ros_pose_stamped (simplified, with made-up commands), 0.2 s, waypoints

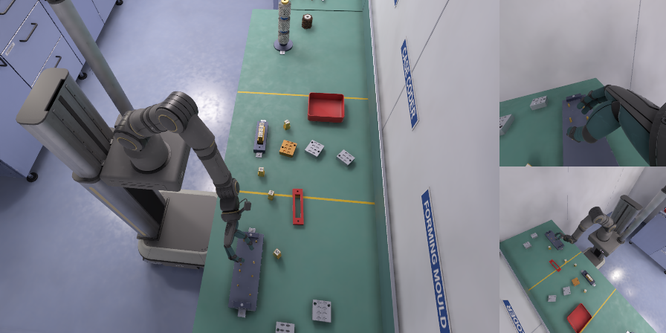R 443 -300 93, 68 -44 -59, -56 -83 -2, 35, tips 13 16 104, 20 63 105, 6 63 105. Base. Camera 549 -554 1142, -11 48 -87, 99 12 -6
pose: {position: {x: 0.4429, y: -0.3000, z: 0.0932}, orientation: {x: 0.850, y: -0.265, z: 0.437, w: 0.124}}
gripper: {position: 0.0349}
thumb: {thumb_x: 0.0126, thumb_y: 0.0157, thumb_z: 0.1044}
index: {index_x: 0.0201, index_y: 0.0633, index_z: 0.1052}
middle: {middle_x: 0.0056, middle_y: 0.0631, middle_z: 0.1053}
base: {forward: 0.0000, left: 0.0000, turn_left: 0.000}

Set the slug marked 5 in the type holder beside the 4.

pose: {position: {x: 0.4597, y: -0.3060, z: 0.0912}, orientation: {x: 0.886, y: -0.101, z: 0.451, w: 0.043}}
gripper: {position: 0.0355}
thumb: {thumb_x: 0.0129, thumb_y: 0.0154, thumb_z: 0.1045}
index: {index_x: 0.0199, index_y: 0.0629, index_z: 0.1053}
middle: {middle_x: 0.0055, middle_y: 0.0627, middle_z: 0.1053}
base: {forward: 0.0000, left: -0.0005, turn_left: 0.000}
